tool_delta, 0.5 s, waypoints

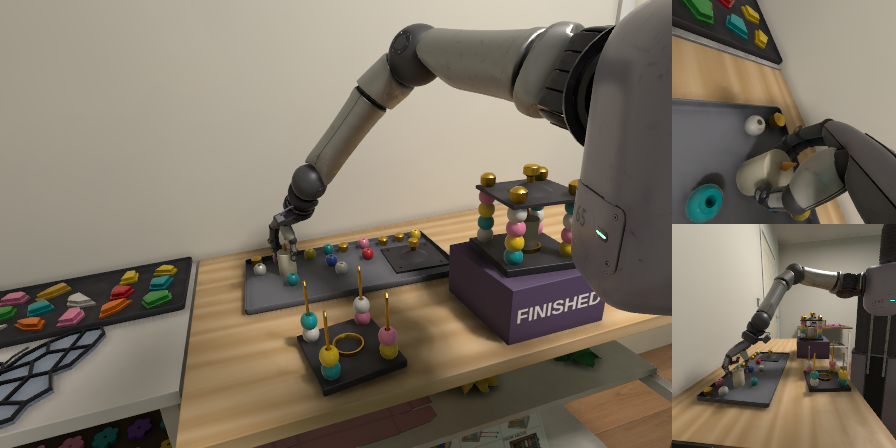R -145 366 793, 0 100 0, -71 0 70, 37, tips 13 14 104, 20 64 105, 5 63 105, -8 34 55. Base. Camera 1239, -3 36 93, 100 9 0

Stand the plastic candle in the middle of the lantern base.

R500499479500500500482t501512498i500492499m500492498r500500497 B500500500
